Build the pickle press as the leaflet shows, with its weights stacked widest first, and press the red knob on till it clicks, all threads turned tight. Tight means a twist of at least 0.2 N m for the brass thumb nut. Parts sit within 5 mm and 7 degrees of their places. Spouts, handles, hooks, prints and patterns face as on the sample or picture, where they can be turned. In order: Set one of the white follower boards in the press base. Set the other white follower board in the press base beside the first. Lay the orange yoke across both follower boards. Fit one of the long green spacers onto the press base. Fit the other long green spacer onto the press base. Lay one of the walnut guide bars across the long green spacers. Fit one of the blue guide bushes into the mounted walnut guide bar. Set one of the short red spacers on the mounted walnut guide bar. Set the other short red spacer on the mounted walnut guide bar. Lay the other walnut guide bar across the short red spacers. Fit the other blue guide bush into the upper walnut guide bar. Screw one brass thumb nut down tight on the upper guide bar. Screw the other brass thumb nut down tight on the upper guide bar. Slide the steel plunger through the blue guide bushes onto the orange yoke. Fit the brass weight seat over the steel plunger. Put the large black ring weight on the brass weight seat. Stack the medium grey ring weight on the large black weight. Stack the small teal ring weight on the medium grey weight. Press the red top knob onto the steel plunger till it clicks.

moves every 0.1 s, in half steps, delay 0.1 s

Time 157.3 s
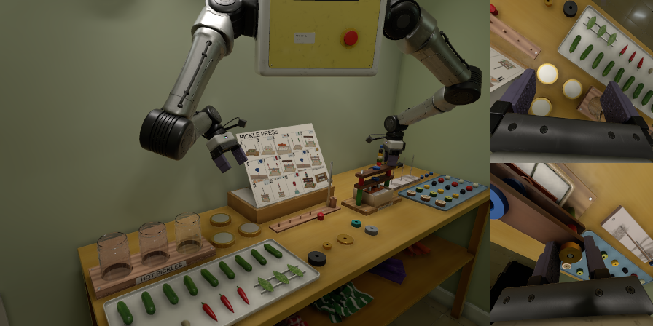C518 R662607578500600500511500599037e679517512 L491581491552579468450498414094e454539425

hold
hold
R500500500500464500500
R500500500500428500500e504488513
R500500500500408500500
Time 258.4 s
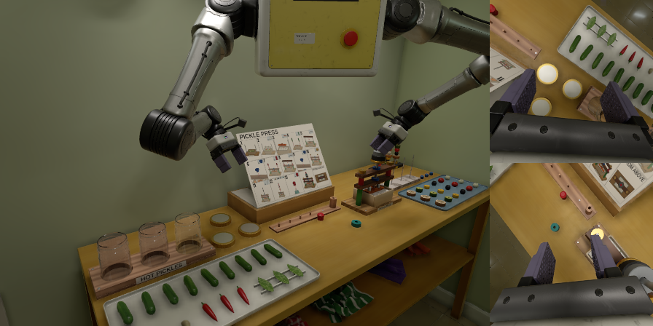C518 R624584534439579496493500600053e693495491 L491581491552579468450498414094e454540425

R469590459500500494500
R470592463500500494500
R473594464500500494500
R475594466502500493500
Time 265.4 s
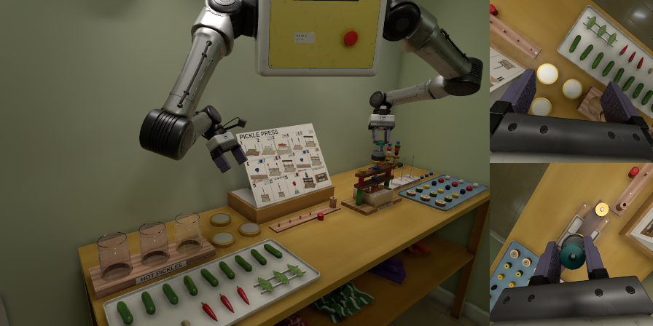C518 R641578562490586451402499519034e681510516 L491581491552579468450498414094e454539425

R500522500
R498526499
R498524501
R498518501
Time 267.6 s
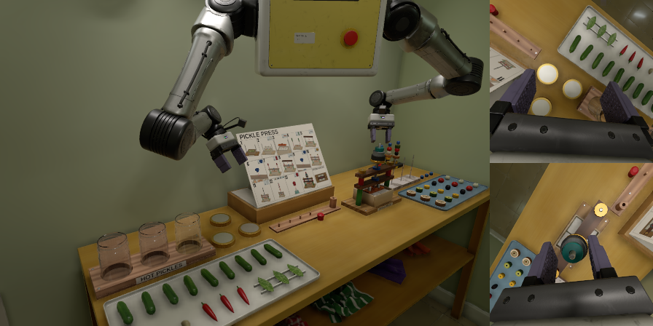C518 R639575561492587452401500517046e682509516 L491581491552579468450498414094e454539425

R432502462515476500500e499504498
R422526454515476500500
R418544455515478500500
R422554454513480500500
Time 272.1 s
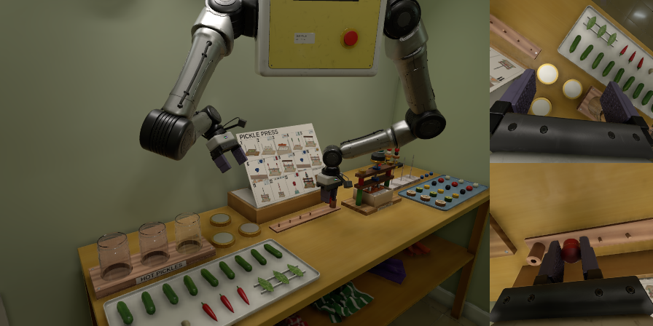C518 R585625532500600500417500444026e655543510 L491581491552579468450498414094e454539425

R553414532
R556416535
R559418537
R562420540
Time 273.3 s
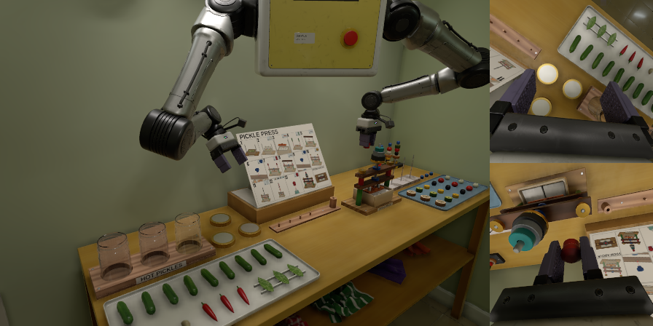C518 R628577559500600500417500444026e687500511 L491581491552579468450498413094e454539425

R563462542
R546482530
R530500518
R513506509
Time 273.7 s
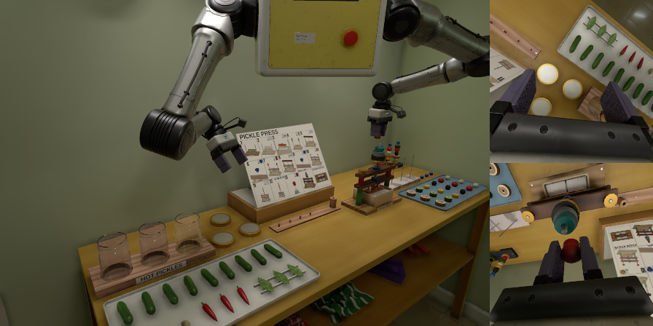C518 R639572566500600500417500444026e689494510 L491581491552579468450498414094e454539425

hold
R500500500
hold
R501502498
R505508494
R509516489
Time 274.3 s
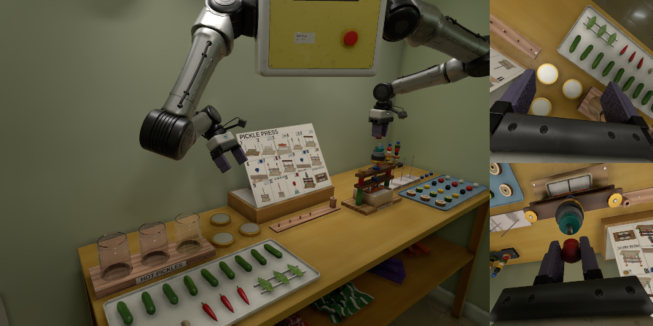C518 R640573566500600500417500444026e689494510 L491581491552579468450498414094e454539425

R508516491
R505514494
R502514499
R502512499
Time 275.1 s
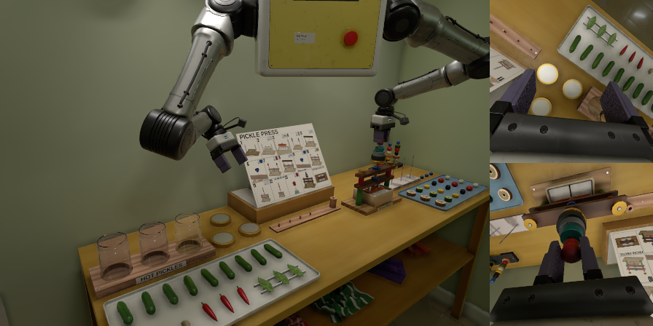C518 R641579565500600500417500444026e689496509 L491581491552579468450498414094e454539425

hold
R499506498
R498512494
R498516492
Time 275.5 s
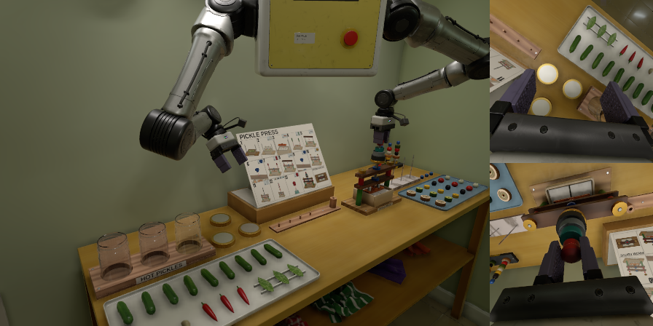C518 R641580564500600500417500444026e689496509 L491581491552579468450498414094e454539425

R500520494
R498526492
R497534488
R495540485
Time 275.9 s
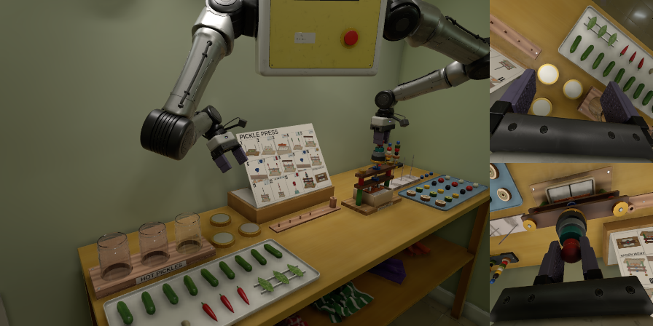C518 R641580564500600501417501444026e689496509 L492581491553579468450498414094e454539425

R497544482
hold
hold
hold
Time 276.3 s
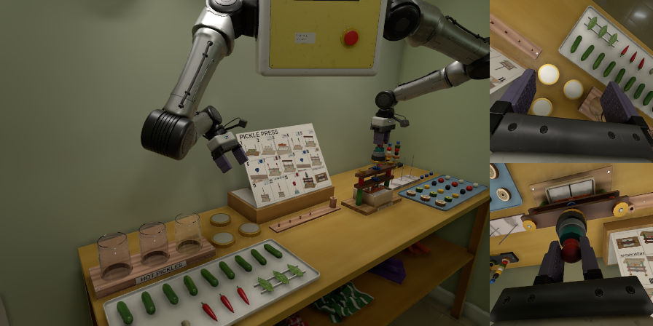C518 R641580564500600501417501444026e689496509 L492581491553579468450498414094e454539425

hold
R496534487
R495524491
R497512497
R500504500
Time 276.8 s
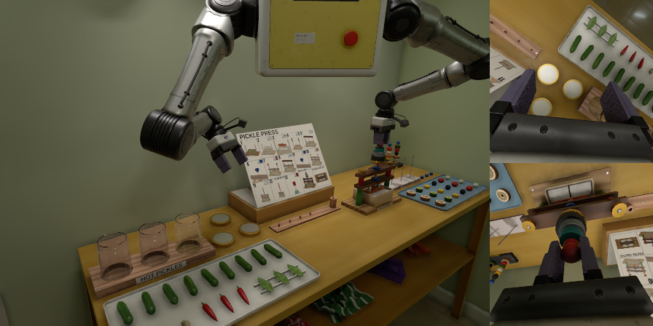C518 R641580564500600500417500444026e689496509 L492581491552579468450498414094e454540425

R500498500
R501494502
R501492502
hold
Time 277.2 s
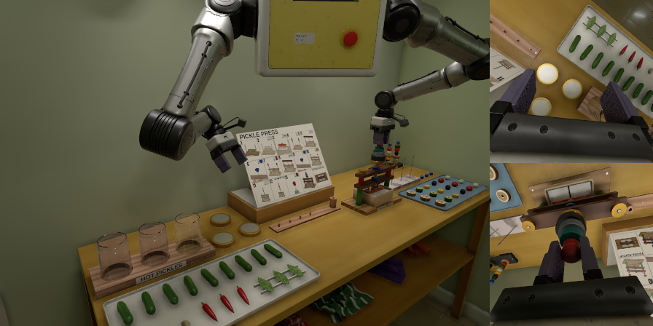C518 R641580564500600500417500444026e689496509 L491581491552579468450498414094e454540425

hold
R501498502
R500502500500500500520
hold
hold
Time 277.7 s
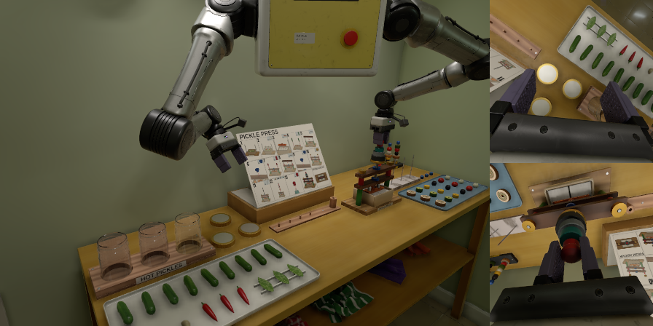C518 R641580564500600500417500444026e689497509 L491581491552579468450498414094e454539425

hold
hold
hold
R500500500
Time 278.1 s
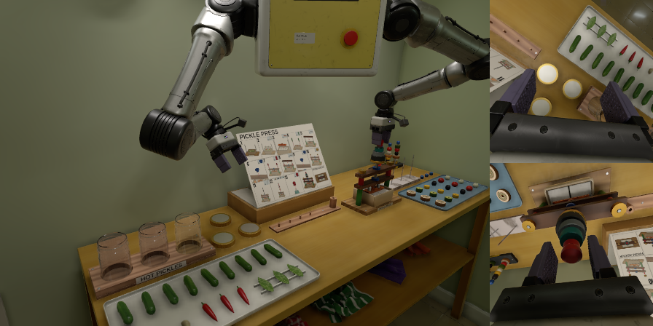C518 R641580564500600500417500444046e689496509 L491581491552579468450498414094e454539425

R500486500
R500466500
R500446500
R499436504
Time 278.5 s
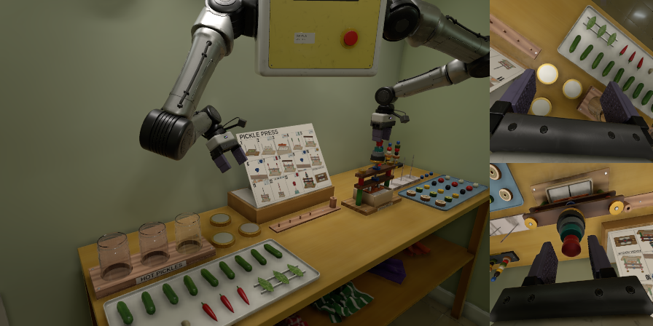C518 R641573564500600500417500444046e690493508 L491581491552579468450498414094e454539425

R489442518
R477458534
R464474548
R462484555
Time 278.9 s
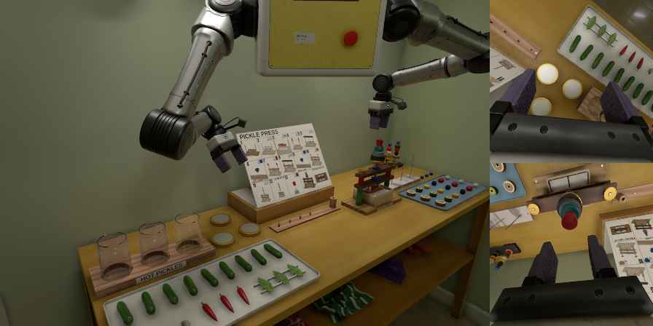C518 R636563571500600500417500444046e689494512 L491581491552579468450498414094e454539425

R469490549e476524545
R479494533
R490498515
R495500504
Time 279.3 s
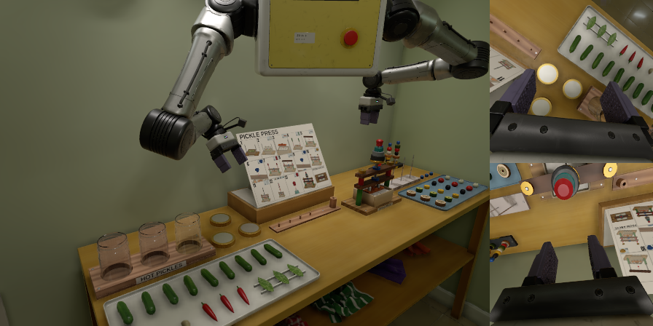C518 R631561578500600500417500444046e685497519 L491581491552579468450498414094e454539425

hold
hold
hold
hold
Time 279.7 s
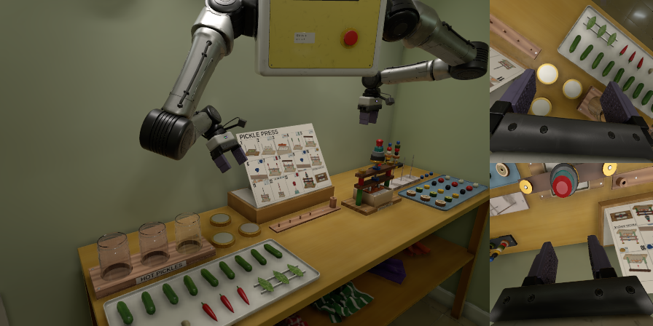C518 R631561578500600500417500444046e685498519 L491581491552579468450498414094e454539425

hold
hold
hold
hold
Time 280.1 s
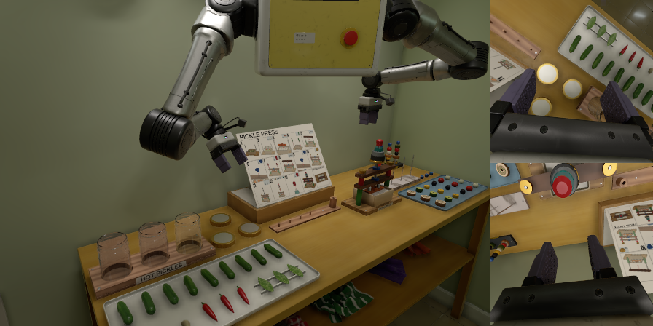C518 R631561578500600500417500444046e685498519 L491581491552579468450498414094e454539425

done
